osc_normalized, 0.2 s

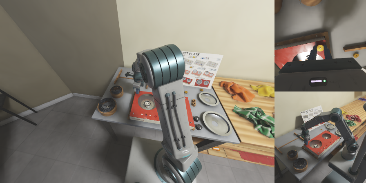R 492 241 78, 0 0 -100, 99 -13 0, 23. Base. Camera 1 164 634, 65 11 -75, 17 -99 0

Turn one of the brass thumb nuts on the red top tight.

[0.000, -0.001, -0.002, -0.002, -0.002, -0.670, 1.00, 0.000, 0.000, 0.000]
